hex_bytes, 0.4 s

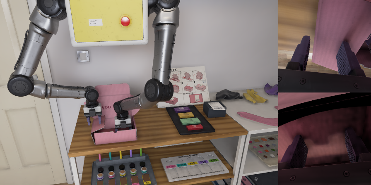R -115 662 1022, 0 100 0, 99 0 13, 69. L -274 568 997, 0 100 1, 99 -1 13, 50. Base. Camera 677, -1 37 93, 100 3 0

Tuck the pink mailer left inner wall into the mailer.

80080080080080080041C7C08909A98017E87FC808800800800
